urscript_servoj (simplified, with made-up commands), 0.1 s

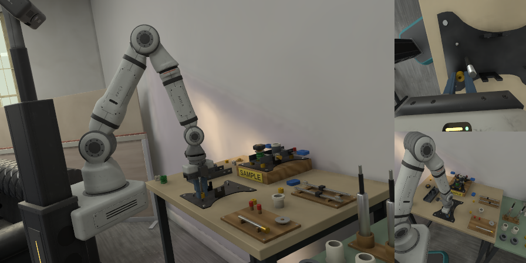R joints 46 28 139 -1 13 68, 296 -247 33, 0 0 -100, 92 -39 0, 19. Torso joints 544. Base. Camera -552 -961 417, 77 63 -13, 61 -78 -14
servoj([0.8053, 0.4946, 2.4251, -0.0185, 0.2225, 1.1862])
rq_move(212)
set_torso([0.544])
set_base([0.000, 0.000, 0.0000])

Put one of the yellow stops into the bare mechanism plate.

servoj([0.8055, 0.5166, 2.4231, -0.0210, 0.2022, 1.1879])
rq_move(255)
